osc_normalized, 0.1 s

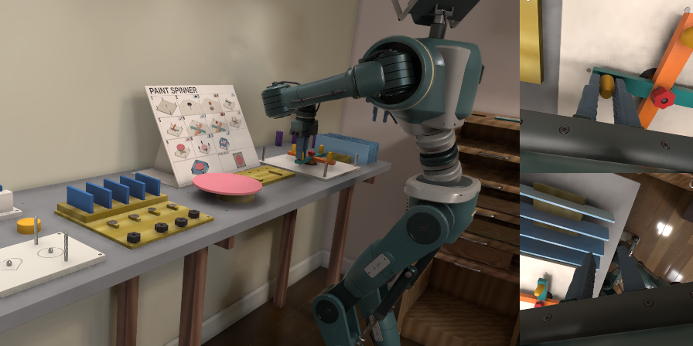R 285 -380 179, 0 0 -100, -87 -50 0, 29. L 410 -24 54, 0 -3 -100, 0 -100 3, 18. Base. Camera -350 1370 389, 53 -81 -25, -81 -57 10

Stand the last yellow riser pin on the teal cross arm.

[0.000, 0.000, 0.000, 0.000, 0.000, 0.000, 0.47, 0.001, 0.000, 0.004, 0.014, 0.000, 0.001, 0.84, 0.000, 0.000, 0.000]
